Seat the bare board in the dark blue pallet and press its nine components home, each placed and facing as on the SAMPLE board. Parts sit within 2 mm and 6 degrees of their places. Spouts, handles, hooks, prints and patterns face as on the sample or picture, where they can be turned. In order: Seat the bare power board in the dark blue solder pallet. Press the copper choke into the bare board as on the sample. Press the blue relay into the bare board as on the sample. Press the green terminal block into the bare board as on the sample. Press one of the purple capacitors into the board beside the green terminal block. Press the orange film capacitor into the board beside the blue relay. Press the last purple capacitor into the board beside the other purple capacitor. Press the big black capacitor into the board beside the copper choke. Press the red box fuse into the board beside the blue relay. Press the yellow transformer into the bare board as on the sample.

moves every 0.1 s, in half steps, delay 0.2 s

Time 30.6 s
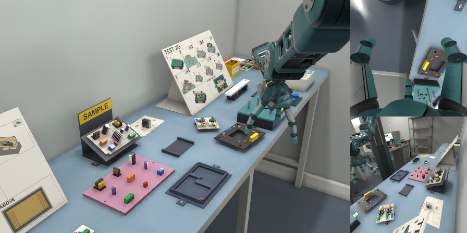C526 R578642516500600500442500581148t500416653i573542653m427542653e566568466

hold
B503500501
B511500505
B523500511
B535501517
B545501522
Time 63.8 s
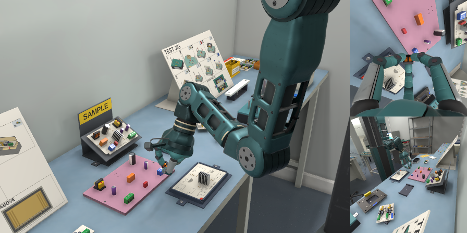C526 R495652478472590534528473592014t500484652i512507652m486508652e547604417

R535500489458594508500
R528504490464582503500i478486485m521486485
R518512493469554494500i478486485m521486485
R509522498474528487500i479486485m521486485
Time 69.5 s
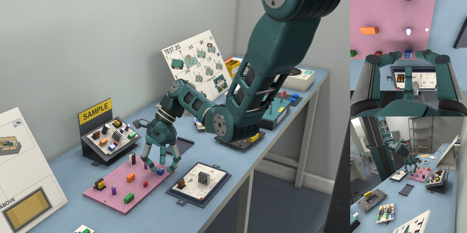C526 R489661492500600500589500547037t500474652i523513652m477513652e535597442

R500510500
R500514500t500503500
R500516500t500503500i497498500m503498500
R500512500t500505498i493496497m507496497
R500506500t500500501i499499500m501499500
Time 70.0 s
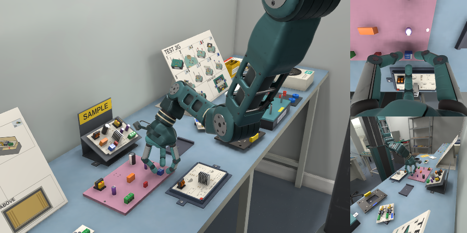C526 R489663492500600500589500547030t500477652i520511652m480511652e535597443

Rt500504499i494497498m506497498
Rt500510496i487493494m512493494
Rt500517492i480488488m520489488
Rt500512494i485491491m513492492
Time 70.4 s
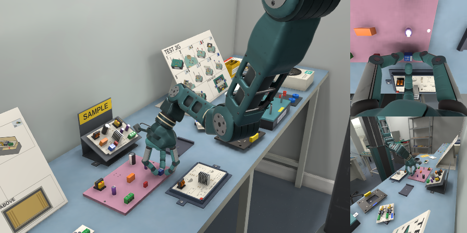C526 R489665492500600500589500547021t500480652i516509651m485509651e535597443

Rt500507502i493496501m507496500
Rt500514498i489493496m507496500
Rm507496500
R500504500i487493493m507496499
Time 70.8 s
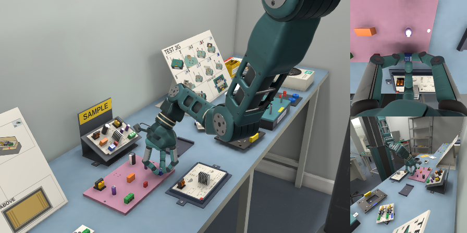C526 R489664492500600500589500547013t500481653i515508652m492504649e535597443

Ri487493494m507496500
hold
Rt500514495
hold
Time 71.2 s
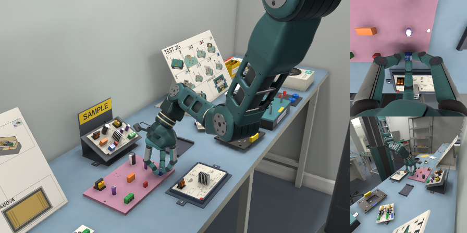C526 R489664492500600500588500547012t500482654i515509653m493504652e534597443

hold
hold
R500502500
R500496500501500502500
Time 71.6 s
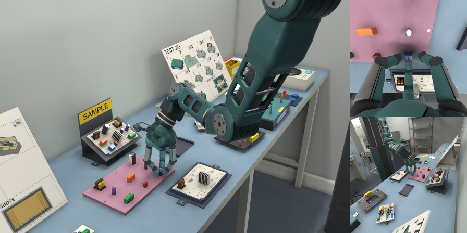C526 R489664492500600500589500547013t500482655i515509654m492504654e534597443

R500480500505500503500
R502462499511498507500i487493494m501499497
R503452497519496513500m500500498
R505454493525490518500i488493495m499501498
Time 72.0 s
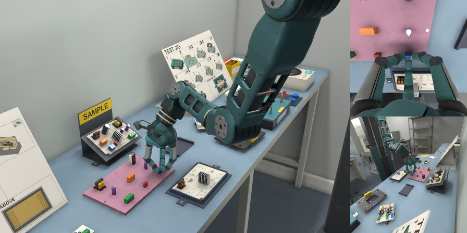C526 R489660492497600504588501547013t500483655i515509654m492505654e536598440

R514466486534466516500m502499497
R523482481543440512500i487492494m504498497
R531494475550416501500t500511495m506497498
R536500471552404488500
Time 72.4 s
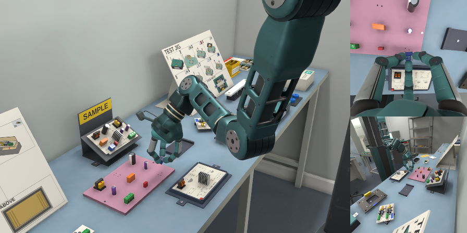C526 R491652490483595525575496566013t500484654i516509655m491505651e543602429

R534500469549398475500
R534502469548400466500m501499500
R534502469547402462500m502499501
R534502469546404458500m503498500
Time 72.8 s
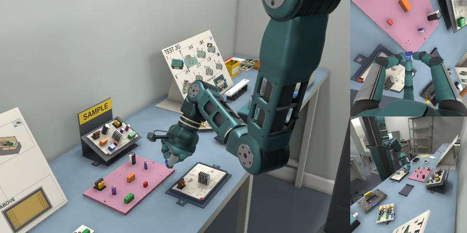C526 R499652485471586542511460591013t500484654i516509655m492505652e547604419

R534500469543406452500m504497500
R536500471540406447500m505497498
R535498474531406444500m506497497
R535498474525406439500
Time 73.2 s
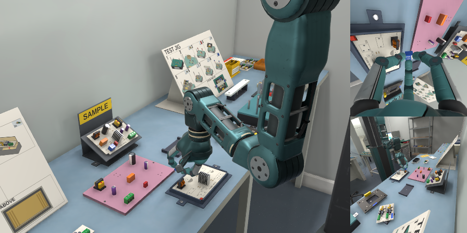C526 R506652478469583547439445557013t500484654i516509655m492505654e552605409

R534500472519404438500
R533500473510404440500
R532500476501410445500
R528502480492422452500
